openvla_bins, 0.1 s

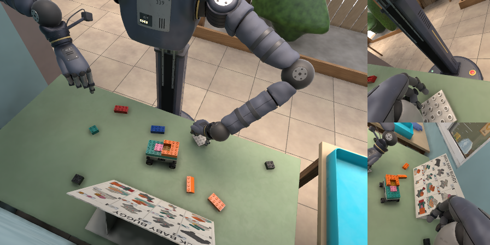R -319 -125 741, -8 59 80, 62 66 -43, 28, tips 15 17 124, 15 76 126, 7 44 74, -10 40 66, -21 39 60. L 82 63 1025, -8 58 81, 46 74 -49, 47, tips 16 -4 124, 15 -90 125, 6 -43 74, -10 -41 66, -22 -39 60. Base. Camera 883, 8 -58 -81

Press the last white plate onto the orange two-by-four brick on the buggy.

128 128 128 128 128 128 76 128 128 128 128 128 128 128 128 128 128 128 128 128 128 128 128 130 130 128 128 128 125 128 128 128 128 128 128 128 128 128 128 128 128 128 128 128 128 128 128
